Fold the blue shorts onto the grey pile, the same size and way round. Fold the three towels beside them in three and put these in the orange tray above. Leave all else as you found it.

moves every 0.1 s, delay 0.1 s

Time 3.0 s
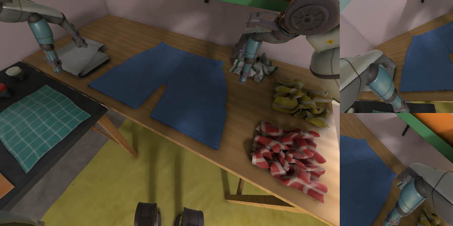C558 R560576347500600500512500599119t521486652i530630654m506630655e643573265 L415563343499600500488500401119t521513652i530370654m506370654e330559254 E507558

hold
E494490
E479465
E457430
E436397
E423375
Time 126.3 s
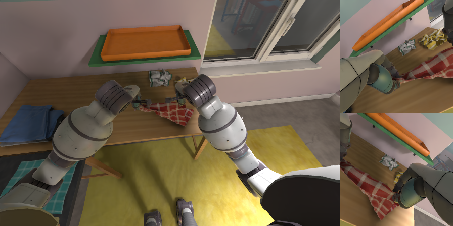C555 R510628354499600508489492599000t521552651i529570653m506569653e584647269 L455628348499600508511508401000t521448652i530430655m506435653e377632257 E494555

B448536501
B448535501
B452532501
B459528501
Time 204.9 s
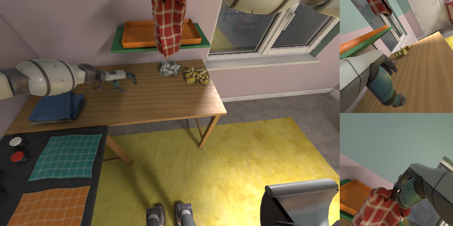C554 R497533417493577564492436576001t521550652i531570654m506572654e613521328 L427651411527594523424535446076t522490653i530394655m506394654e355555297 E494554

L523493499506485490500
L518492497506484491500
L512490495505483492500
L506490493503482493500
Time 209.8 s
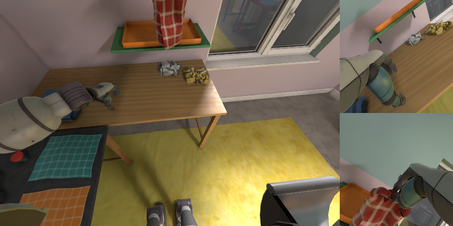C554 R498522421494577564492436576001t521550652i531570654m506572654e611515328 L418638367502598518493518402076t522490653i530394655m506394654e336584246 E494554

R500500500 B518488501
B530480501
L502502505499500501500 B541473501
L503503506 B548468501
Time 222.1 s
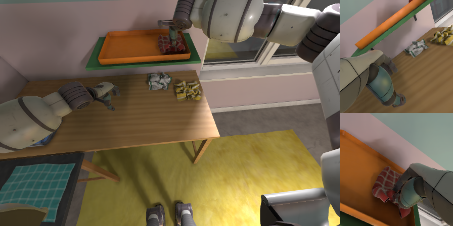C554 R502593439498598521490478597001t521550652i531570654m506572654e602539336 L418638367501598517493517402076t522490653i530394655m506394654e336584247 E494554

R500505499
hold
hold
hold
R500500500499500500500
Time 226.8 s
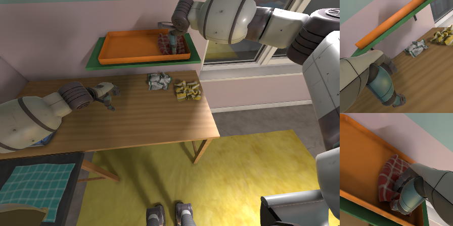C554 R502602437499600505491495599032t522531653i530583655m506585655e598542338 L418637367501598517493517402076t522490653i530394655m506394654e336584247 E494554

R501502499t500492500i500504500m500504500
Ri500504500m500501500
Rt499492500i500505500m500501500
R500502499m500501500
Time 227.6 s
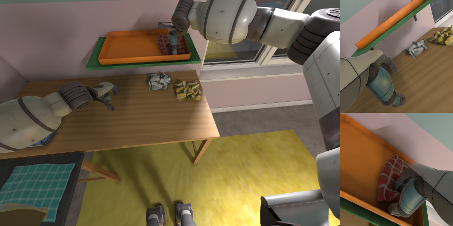C554 R502602436499600505491495599051t521520653i530591655m506591654e598542338 L418637367501598517493517402076t522490653i530394655m506394654e336584247 E494554

Rt500501500
Rt500502500
hold
Rt500503500
hold
Rt500503500
Rt500503500
Rt500503500
Rt500503500
R500499501
R500496502t500503499
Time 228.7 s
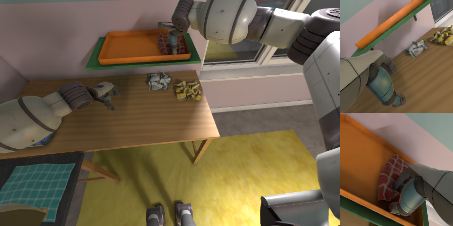C554 R502602436499600505491495599047t521524654i530591655m506591654e598542338 L418637367501598517493518402076t522490653i530394655m506394654e336584247 E494554

R500490502502500499500
R500484501t500499500
R500480500503500500500
R500478500503500500500
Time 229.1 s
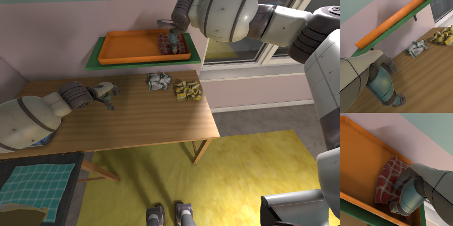C554 R502599436500600506491494599044t521526653i530591655m506591654e598540338 L418637367501598517493517402076t522490653i530394655m506394654e336584246 E494554

R500477498503500500500
R502476495503500500500e507487496
R503479492503500500500e510487495
R504481490
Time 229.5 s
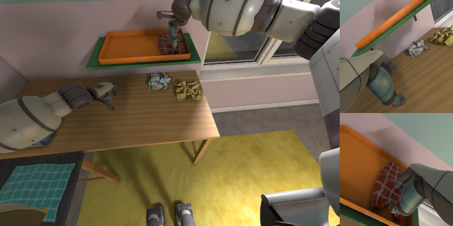C554 R502589436499599510491489599046t521525653i530591655m506591654e600537337 L418637367501598517493517402076t522490653i530394655m506394654e336584247 E494554

R504485490502500500500
R503488491
R503492494
hold
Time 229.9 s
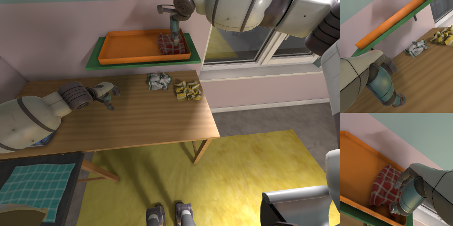C554 R504582432499599514491486599046t521525653i530591655m506592654e604533335 L418637367501598518493518402076t522490653i530394655m506394654e336584246 E494554

hold
hold
hold
R503496492500499500500m500499500 L505501501500501500500t500497500i500502500m500502500
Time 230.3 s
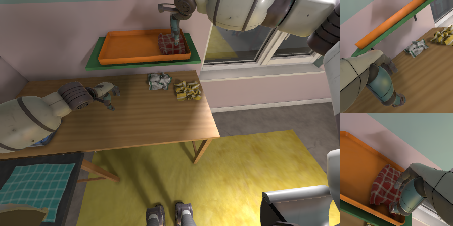C554 R504582431499599514491486599046t521525653i530591655m506592654e605533335 L418637366501598517493517402076t522490653i530394655m506394654e336584246 E494554

R507492484500498500500t500501500i500499500 L510502502t500494500m500501500
R512489474500497501500t500503500i500498500 L517504503499502500500t500485500i500509500m500504500
R516489468500497501500t501508499i500495499m500499500e527494483 L522505504499503500500t500497500i500502500m500503500
R519492463500496500500t500502500i500498500m500498500e532495479 L528506506499504500500t500498500i500504500m500505500
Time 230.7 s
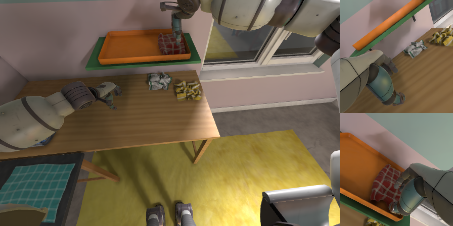C554 R507579426499599514488486598044t521526653i530590655m506591654e610532332 L421638367501599517492517402066t522484653i530398655m506396654e338586249 E494554

R520494461500495500500t500504499i500497500e533496476 L531507507500504500500t500498500i500505500m500507500
R521499461499495500500t500498500i500501500e534501475 L534508508499504500500t500493500i500509500m500510500
R523502463499495501500e534503474 L535508509499504500500t500491500i500506500m500511500
R526513466499495500500i500501500e534508472 L538508509499504501500t500497500i500505500m500505500
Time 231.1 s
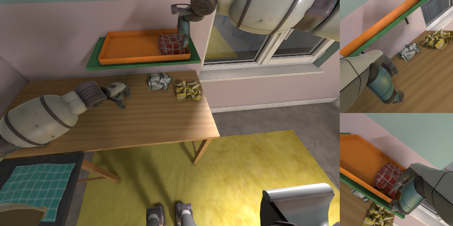C554 R514576411498599515483485597037t522530653i530587654m506589654e623531323 L433641370502599516486516402054t522479653i530405655m506404655e343593257 E494554

R529522468499495500500e534511470 L539509510499504501500t500498500i500504500m500504500
R532529472499495500500e533513467 L541506511499504500500t500501500i500501500m500501500
R533538475499495500500e532517467 L541510510498504500500t500491499i500506499m500504499
R532541480499495500500e529518468 L541508511499504500500t499500500i500501500m500501500
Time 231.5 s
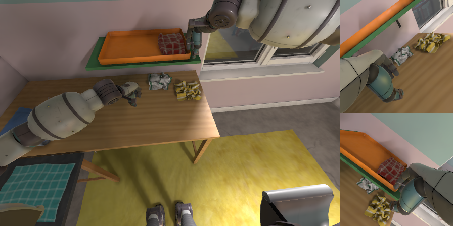C554 R525584398497599515476485596040t522528653i530588654m506589654e636535311 L448644374503599514481514403043t522475653i530410655m506411655e352600267 E494554

R530543484499496501500e525516470 L539509512499504500500t500499500i500501500m500501500
R527541490499496501500 L537508512499504500500i500499500m500499500
R523540493499495500500 L535507513499503500500m500499500
R522542496499495499500 L534510511499503501500
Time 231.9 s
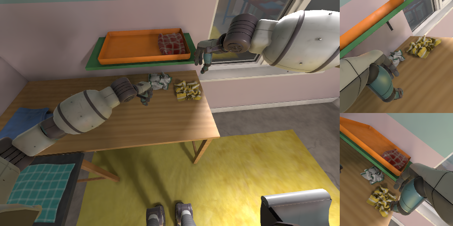C554 R537600391495599514470485594040t522528653i530588654m506589654e646541299 L464647378503599512475512404039t522472653i530412654m506412654e363606277 E494554

R522544498499495500500 L532510510499504501500e524507520
R523545500499496500500 L531508511499504500500e523505519
R522546501499495500500 L531507512499504500500e524505519
R520547502498495500500 L532510511499503500500e526507518
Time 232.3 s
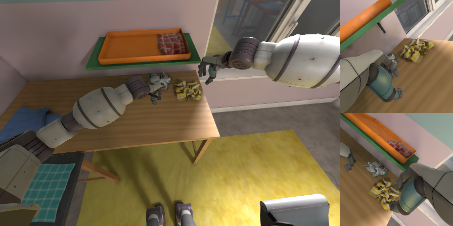C554 R545615390495599512464487592040t522528653i530588654m506589654e651547293 L475650382503599510471510405040t522472653i530412654m506412654e373609286 E494554

R520547505499495500500 L531510513500503500500
R517545508499496500500 L530509515500503500500
R515545510499496499500e496509506 L530510516499504500500
R511544514499496499500e491508512 L531510517499504500500
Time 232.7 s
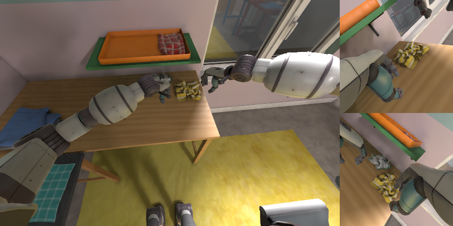C554 R554636391495599510457489590040t522528653i530588654m506589654e651552291 L489655388503600508466509406040t522472653i530412654m506412654e384612293 E494554

R509543518499495499500 L530511519500504500500
R506539521499496499500 L527509518500503500500
R504535520499497499500 L524511515500503500500
R502526517499497500500 L519508512500502500500
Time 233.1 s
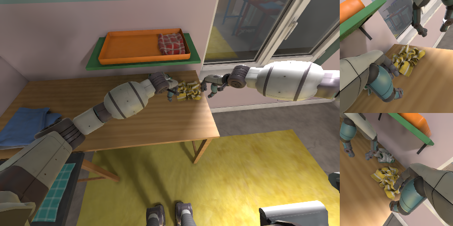C554 R558653398496600507452492587040t522528653i530588654m506589654e647556297 L501659396503600507461508408040t522472653i530412654m506412654e395613301 E494554

R501518513 L513505510500502500500
R501510507500499500500 L507503505
hold
hold
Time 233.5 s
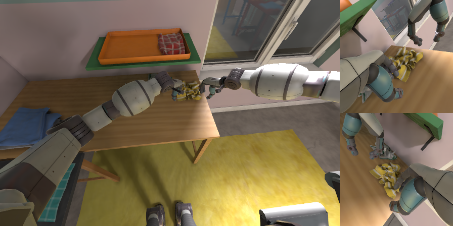C554 R558662403496600506449493586040t522528653i530588654m506589654e642558302 L507661399503600506459507409040t522472653i530412654m506412654e402613304 E494554

hold
R500500500
R500502502i500501500 L501502501
R499504503500501500500t500504500i500498500m500499500 L503504503500499500500t500495500i500502500m500501500
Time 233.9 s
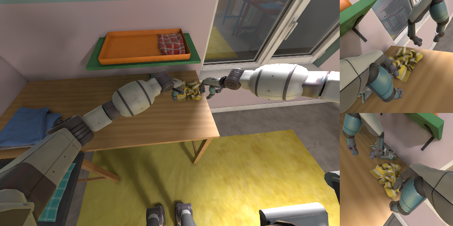C554 R558662404496600506449493586040t522528653i530588654m506589654e643558302 L507661400503600506459507409040t522472653i530412654m506412654e402613304 E494554

R499507506t500500501i500500501 L505508505500498500500t500498500m500502500
R499510508499502499500t500501500i500499500 L508511508500497500500t500494499i500504499e511502505
R498512511499503499500t500509498i500494499m500497500 L509514510499497500500t500501500i500500501
R497515512499504500500t500501500i500498500m500500501 L509516513499496501500t500501500i500499500
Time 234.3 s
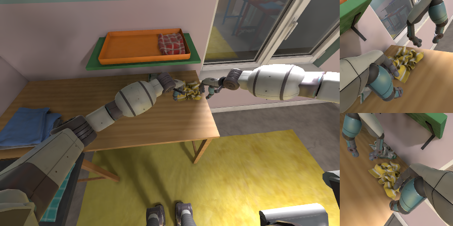C554 R558664406496600506450493586038t522529653i530588655m506588654e641560304 L509664401503600506461507408034t522468653i530415654m506413654e405614305 E494554

R497516514500504500500t500502500i500496500m500497500e488508512 L509517514500496501500t500494499i500504499m500503499
R498517515500503499500t500498501i500501500m500499500 L509517515500496500500t500501500i500501500m500501500
R496517515500503499500t500508499i500495499m500496499 L509518514500496500500t500499501i500502501m500504501
R496516516500503499500t500501500i500498500m500498500 L508517515500496500500t499500501i500502501
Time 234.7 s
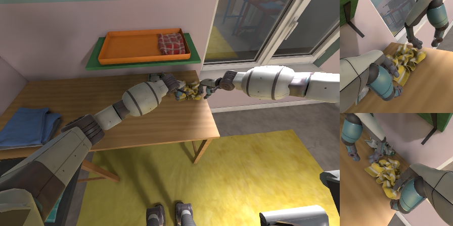C554 R557670410497600505454494589031t522533653i530583654m506585654e636563309 L513671406502600505466505406029t522466652i530417654m506415654e412615307 E494554

R496516515500503500500t500502500i500499500m500499500 L507516515500497500500t500493499i500504499m500502499
R497515514500503500500t501511497i500493498m500496499 L505515514500497500500t500499500i500502500m500501500
R497512512500503500500t500499500i500500501m500498500 L504512512t500497500i500503500m500502500
R497509510t500503499i500498500m500498500 L503509509501498500500t501491498i500507499m500505499
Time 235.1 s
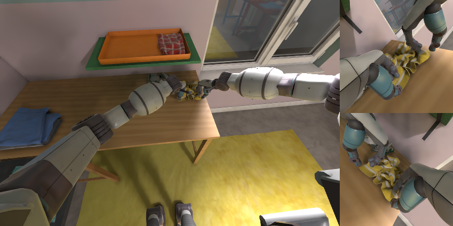C554 R556677416498600504458495591022t522539652i530580654m506583654e630567313 L515677412502600504470505405024t522463653i530419654m506418654e420616308 E494554

R498506506501501500500t499493502i500503501m500500501 L501505506t500501500i500499500m500501500
Lm500499500
hold
L500500500
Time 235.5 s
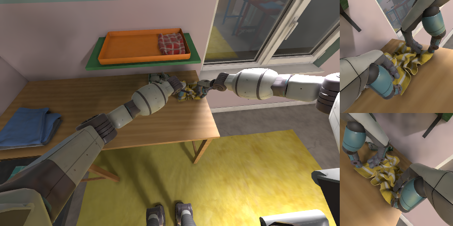C554 R555679419498600505460495591024t521536653i530580654m506581654e628570315 L516680415502600505472505404022t522462652i530420654m506420654e423616309 E494554

Lm500499500
R499501500
R496505501 L501504501
R494508501 L501507501
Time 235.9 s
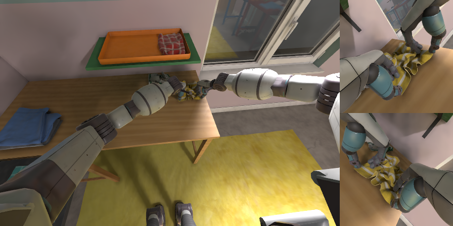C554 R555679419498600505460495591025t521535653i530581654m506581655e628570315 L516680415502600505472506404025t521465653i530419654m506419654e423617309 E494554

R495507501500500499500 L501507500
hold
hold
hold
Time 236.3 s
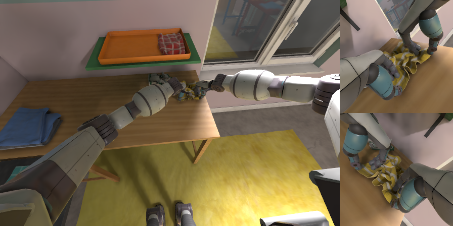C554 R553681419498600505460495591025t521535653i530581654m506581655e626571315 L516682415502600505472505404025t521465653i530419654m506419654e424617308 E494554

hold
R500501500
hold
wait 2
R500501500 L500501500
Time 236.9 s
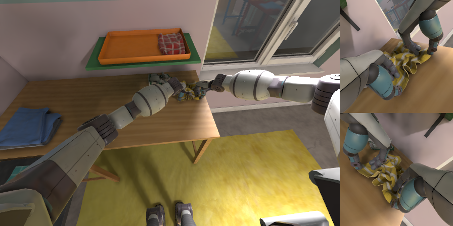C554 R553682419499600505460495591025t521535653i530581654m506581655e626572315 L516682415502600505472506404025t521465653i530419654m506419654e424617308 E494554

R500504501 L500504500
R500507501 L500507500
R500509501 L500509501
R500508501 L500509501
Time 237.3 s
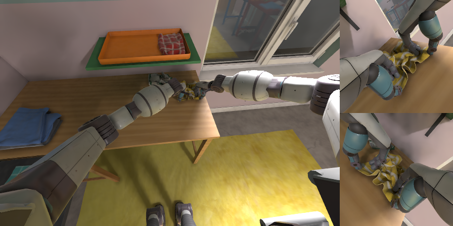C554 R553683420499600505460495591025t521535653i530581654m506581655e626572316 L517683415502600505472506404026t521465653i530419654m506419654e425618308 E494554

R500508500 L500508501
R500507500 L499507501t501500501
R500505501 L499505502500499501500
hold
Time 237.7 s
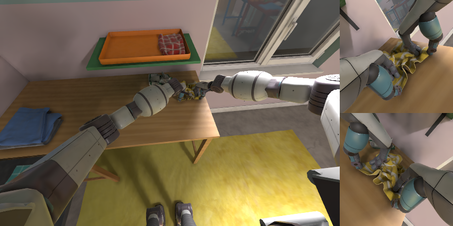C554 R553684421499600505460495592024t521536653i530581654m506581655e625573317 L517683416502600505472505404025t520464653i530419654m506419654e426618310 E494554

R500504502
R500503502t501498501 L499504501t502502501
R500502502 L499503501
Rt502497501 Lt502503501
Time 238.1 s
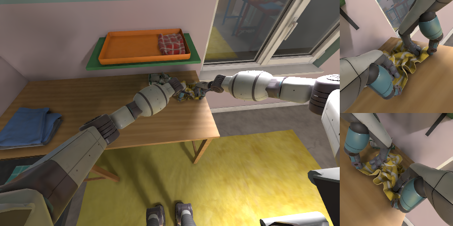C554 R553683420499600504460496592024t521536653i530581654m506581655e625573317 L517683416501600504472504404025t521464653i530419654m506419654e426617309 E494554

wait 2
Lt502503500
hold
Rm499501500
Rt500501500i500501500m499500500 Lt500501500
Rt500506499i500498500m500498500 Lt501492498i500505498m500502499
R500503500t501512497i500494499m501496499 Lt502482495i500511497m500505498
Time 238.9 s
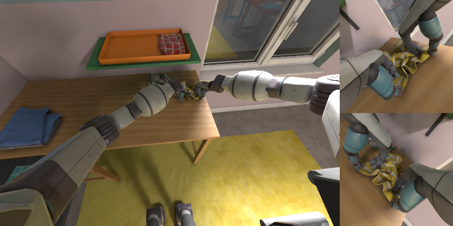C554 R553683420499600505460495591026t521535653i530581654m505581654e625573316 L517683416501600505472505404026t521465653i530419654m506419654e425618309 E494554

Rt502518495i500489497m501494498 Lt503474492i500516495m500508497
R500503501t501510497i500494498 L500503501t502480493m500507498
Rt500502500i500499500m500498500 L500502501t500491497i500506498
R500503499t499496502i500503501m500501501 L500504500t498518506i500490504m500495503
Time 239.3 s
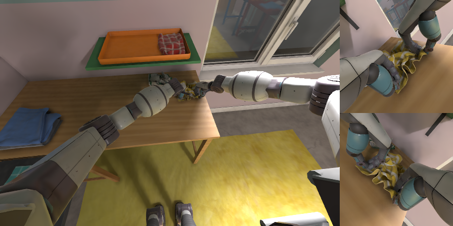C554 R553684420499600505460495591003t523550650i530572652m506576653e625573316 L516684415501600505472505404000t523445647i530431651m506426651e425618308 E494554

R500500500t499495502i500503501 L500500500
Rt500497501i500501500m500500501
Lt500512503i500495501m500497501
Ri500499500m500499500 Lt500509501i500499500m500499500
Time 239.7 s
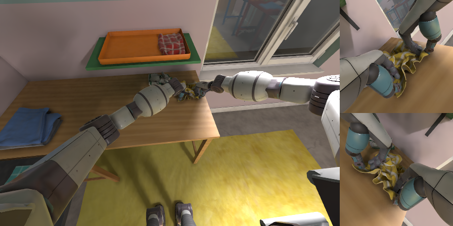C554 R553684420499600505460495591009t522546651i530575653m506576654e625573316 L517683416501600505472505404016t521458652i530422655m506422654e426618309 E494554

Lt500509501
Ri500500501 Lt500509501
hold
Rt500498501i500501501 Lt500507502i500499500
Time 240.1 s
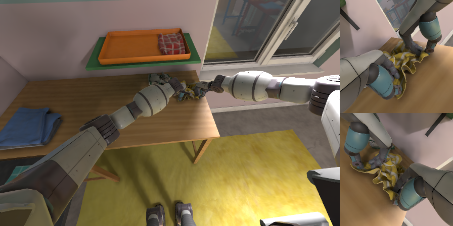C554 R553684420499600505460495591009t522545651i530574653m506575654e625573316 L517683416501600505472505404021t521462652i530422655m506421654e426618309 E494554

hold
R500502500t500497501i500501500
R500503500t500496501i500501500m500501500
R500504500t500494501i500502500m500502500 L499505499
Lt500505501
Rt500493502m500502501
Rt500492502
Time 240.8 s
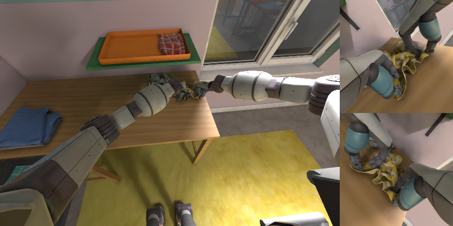C554 R553684421499600505460495591012t522544652i530576654m506576654e625573316 L517683416501600505472505404022t521464653i530421654m506421654e426617309 E494554

hold
Rt499491502
Rt499490502 Lt500505501
Rm499500500 L500504500
Rt500490502
Rt500490502
hold
R501504499t500491502
Rt500491502m501500500
Lt500504501
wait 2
